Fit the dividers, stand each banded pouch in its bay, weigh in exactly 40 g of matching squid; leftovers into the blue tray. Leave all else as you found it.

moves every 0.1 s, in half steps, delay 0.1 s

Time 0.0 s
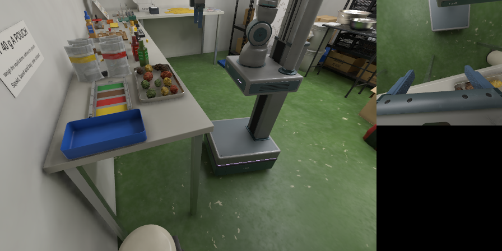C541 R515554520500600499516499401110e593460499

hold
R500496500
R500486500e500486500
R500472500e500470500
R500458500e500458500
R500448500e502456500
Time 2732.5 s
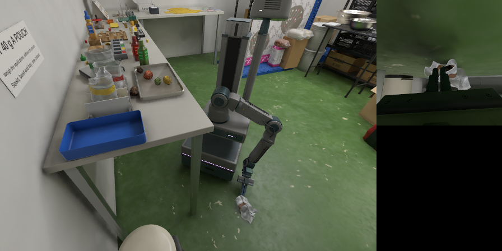C541 R600799397473558423596509472004e640682458

R492518449495488495500
R490518434495484497500
R498510439498484499500
R499504461500488500500
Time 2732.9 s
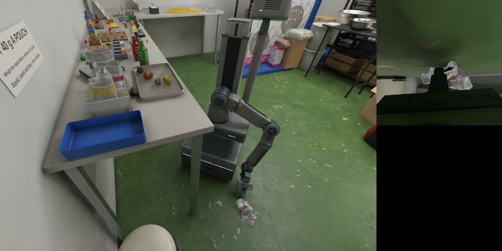C541 R599802387480556419598506480000e637687455

hold
R500500500
hold
hold
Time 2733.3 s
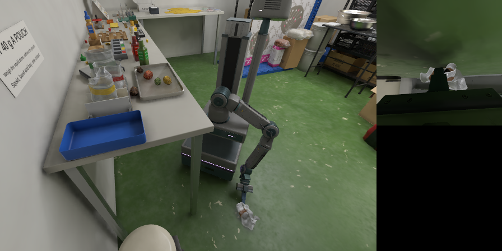C541 R599802384483556419599506484000e635689453

hold
hold
hold
hold
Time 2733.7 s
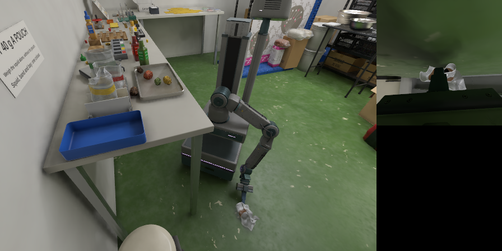C541 R599803384483556419599506484000e635689453

hold
hold
hold
hold
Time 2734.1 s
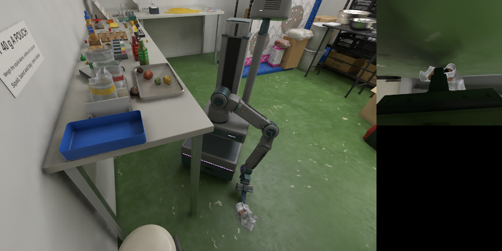C541 R599803384483556419599506484000e635689453

hold
hold
hold
hold
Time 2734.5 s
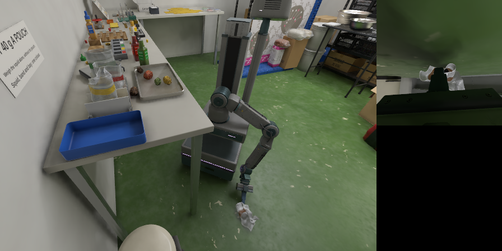C541 R599803384483556419599506484000e635689453

hold
hold
hold
hold
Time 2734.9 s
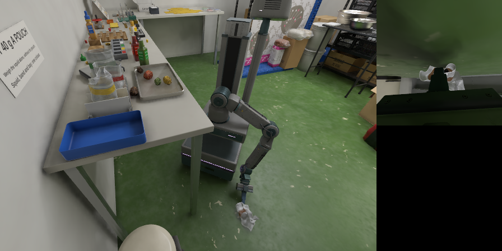C541 R599803384483556419599506484000e635689453

hold
hold
hold
hold
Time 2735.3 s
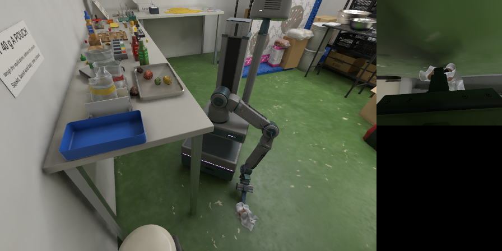C541 R599803384483556419599506484000e635689453

hold
hold
hold
hold
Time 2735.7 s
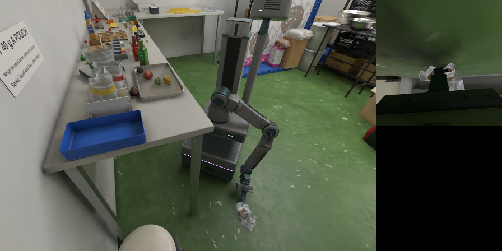C541 R599803384483556419599506484000e635689453

hold
hold
hold
hold
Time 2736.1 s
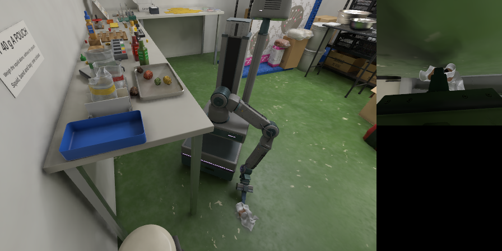C541 R599803384483556419599506484000e635689453

hold
hold
hold
hold
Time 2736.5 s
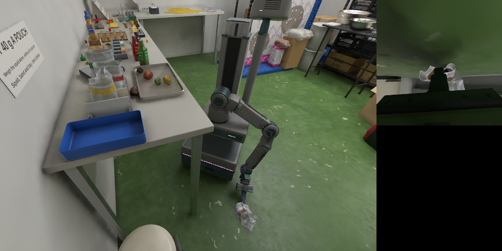C541 R599803384483556419599506484000e635689453

hold
hold
hold
hold
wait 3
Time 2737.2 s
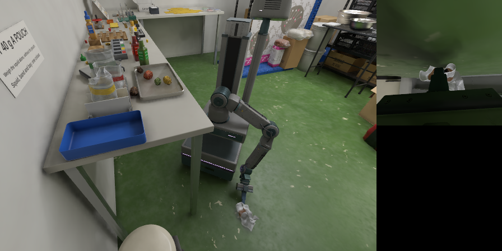C541 R599803384483556419599506484000e635689453

hold
hold
hold
hold
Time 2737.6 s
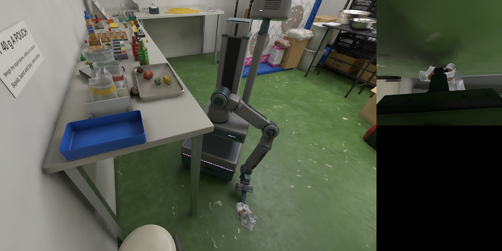C541 R599803384483556419599506484000e635689453

hold
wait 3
R497488497496492499500e503506514
R493480496492486500500
R493482498494488501500
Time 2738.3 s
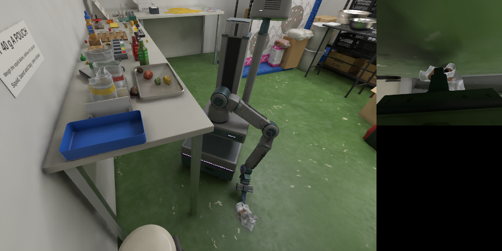C541 R599802384485555418599506486000e635689454

hold
hold
hold
hold
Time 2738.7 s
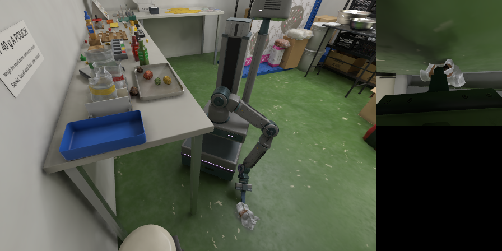C541 R598799384489553416599506491000e636689456

hold
hold
hold
hold
hold
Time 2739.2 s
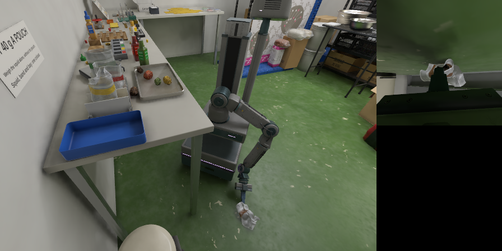C541 R598800384489553416599506491000e636689456

hold
hold
hold
hold
hold
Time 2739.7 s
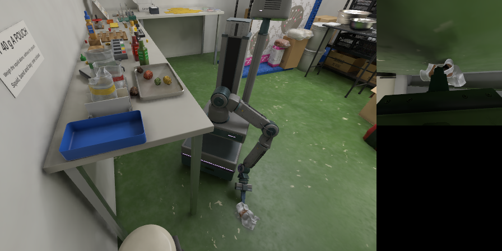C541 R598800384489553416599506491000e636689456

hold
hold
hold
hold
hold
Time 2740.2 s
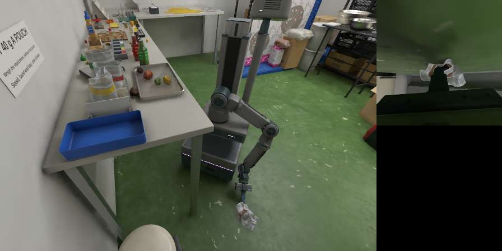C541 R598800384489553416599506491000e636689456

hold
hold
hold
hold
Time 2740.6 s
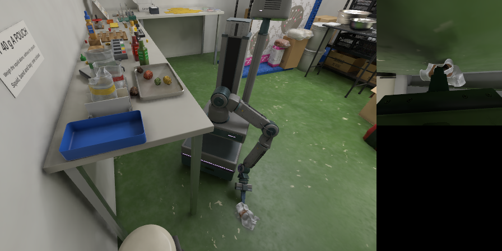C541 R598800384489553416599506491000e636689456

hold
hold
hold
hold
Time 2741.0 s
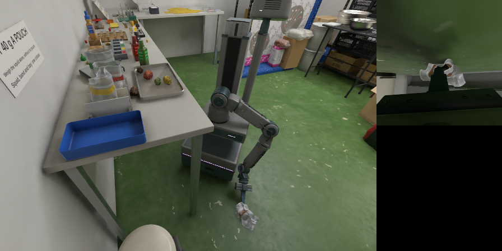C541 R598800384489553416599506491000e636689456

hold
hold
hold
hold
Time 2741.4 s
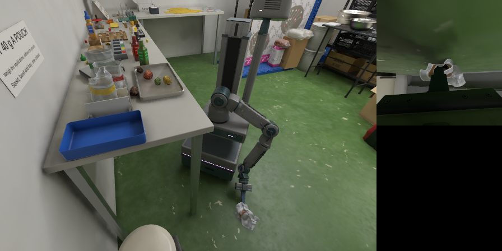C541 R598800384489553416599506491000e636689456

hold
hold
hold
hold
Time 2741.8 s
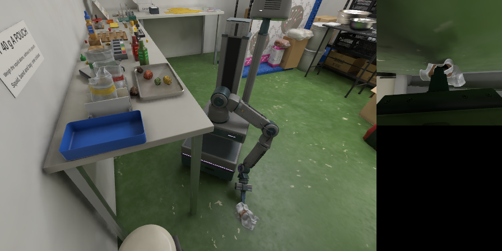C541 R598800384489553416599506491000e636689456

hold
hold
hold
hold
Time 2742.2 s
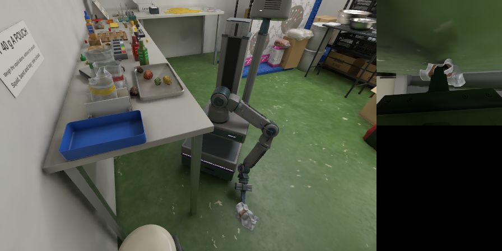C541 R598800384489553416599506491000e636689456

hold
hold
hold
hold
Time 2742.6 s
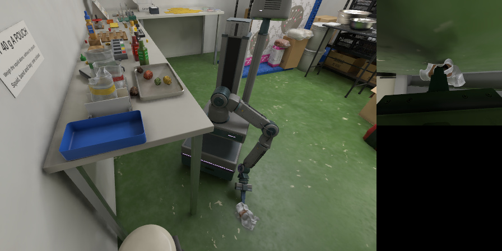C541 R598800384489553416599506491000e636689456

hold
hold
hold
hold
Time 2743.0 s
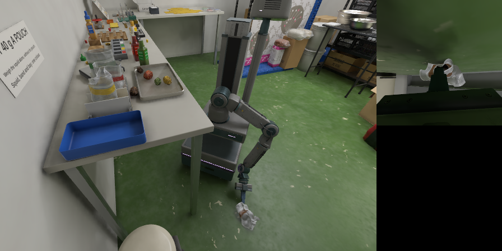C541 R598800384489553416599506491000e636689456

hold
hold
hold
hold
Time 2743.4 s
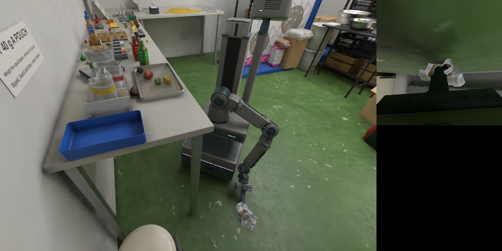C541 R598800384489553416599506491000e636689456

hold
hold
hold
hold
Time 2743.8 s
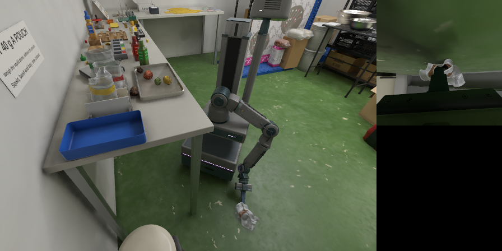C541 R598800384489553416599506491000e636689456

hold
hold
hold
hold
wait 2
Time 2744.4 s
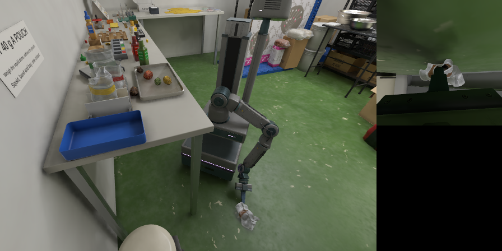C541 R598800384489553416599506491000e636689456

hold
hold
hold
hold
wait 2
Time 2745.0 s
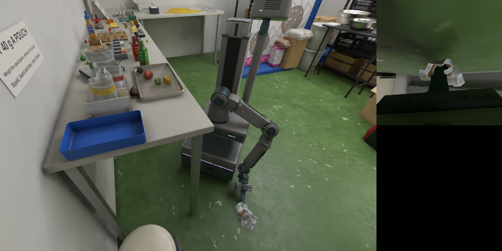C541 R598800384489553416599506491000e636689456

hold
hold
hold
hold
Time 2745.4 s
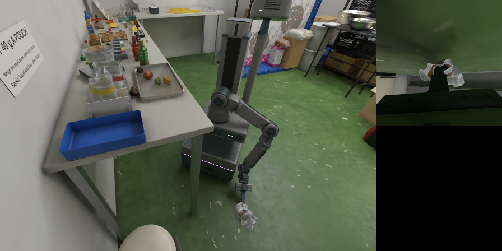C541 R598800384489553416599506491000e636689456

hold
hold
hold
hold
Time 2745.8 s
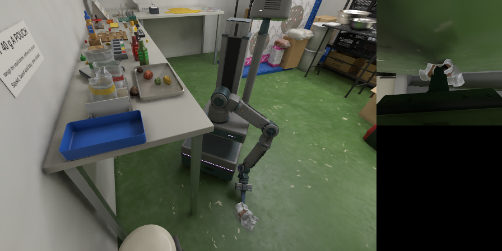C541 R598800384489553416599506491000e636689456

hold
hold
hold
hold
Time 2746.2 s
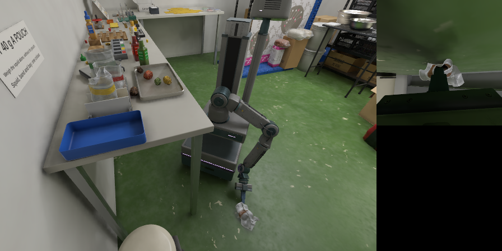C541 R598800384489553416599506491000e636689456

hold
hold
hold
hold
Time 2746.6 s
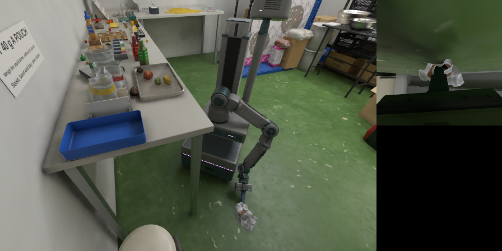C541 R598800384489553416599506491000e636689456

hold
hold
hold
hold
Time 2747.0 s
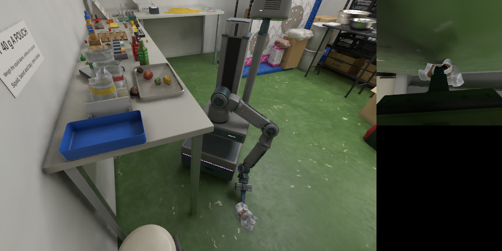C541 R598800384489553416599506491000e636689456

hold
hold
hold
hold
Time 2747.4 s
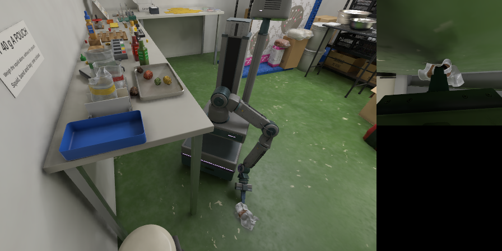C541 R598800384489553416599506491000e636689456

hold
hold
Re498498490
Re489490462
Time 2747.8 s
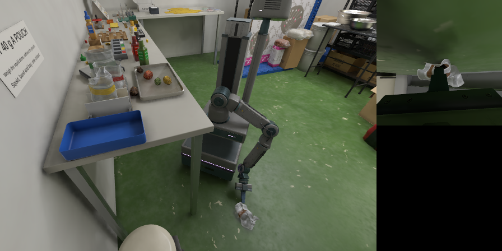C541 R598800384489553416599506491000e636689456

Re481478437
R500498498e472478425
Re465480424
R500498498498500499500e459484425
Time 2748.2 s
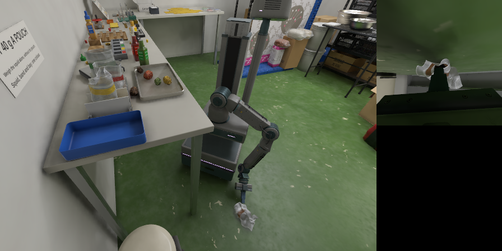C541 R598800384489553416599506491000e632686445

Re454488427
R500500498e451490432
R493500498500502498500e456492445
R481500496499510496500e466496461
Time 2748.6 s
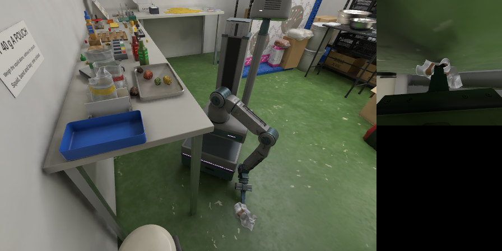C541 R598800384489553416599506490000e623683431

R479502489499510494500
R489504470497498497500
R501506452498484499500
R506508449498480500500
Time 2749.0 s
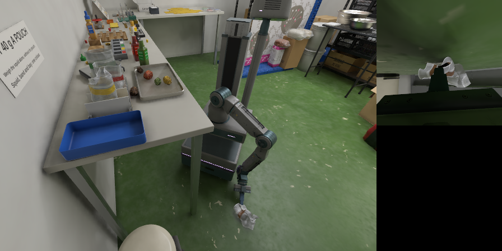C541 R595800381487552416599503487000e618683425

R505508462500484500500
R502506481500492500500
hold
hold
